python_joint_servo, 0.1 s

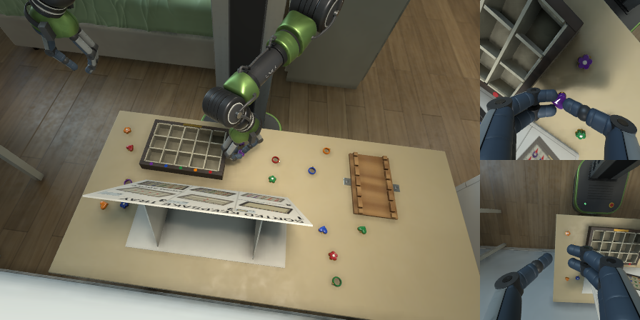R joints 21 -17 134 -34 -95 -129, 323 -380 254, 0 0 -100, -14 99 0, 22, tips 0 -20 146, 12 19 146, -12 19 146. L joints -34 5 77 -14 -113 -22, 398 35 38, 10 -7 -99, -57 82 -11, 7, tips 0 12 129, 12 -12 131, -12 -11 130. Torso joints 761. Base. Camera 797 56 730, -48 -3 -88, -11 99 3
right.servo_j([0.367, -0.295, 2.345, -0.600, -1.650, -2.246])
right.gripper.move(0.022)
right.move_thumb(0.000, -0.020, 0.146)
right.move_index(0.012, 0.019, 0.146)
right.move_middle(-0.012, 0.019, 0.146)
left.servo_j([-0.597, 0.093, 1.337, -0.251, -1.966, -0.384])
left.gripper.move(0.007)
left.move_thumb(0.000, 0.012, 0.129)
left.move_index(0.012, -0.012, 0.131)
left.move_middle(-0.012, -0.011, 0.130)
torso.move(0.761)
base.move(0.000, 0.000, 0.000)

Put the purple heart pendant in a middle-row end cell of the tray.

right.servo_j([0.367, -0.296, 2.347, -0.599, -1.650, -2.245])
left.servo_j([-0.675, 0.120, 1.300, -0.472, -1.911, -0.785])
left.gripper.move(0.000)
left.move_thumb(0.000, 0.009, 0.127)
left.move_index(0.012, -0.009, 0.129)
left.move_middle(-0.012, -0.009, 0.129)
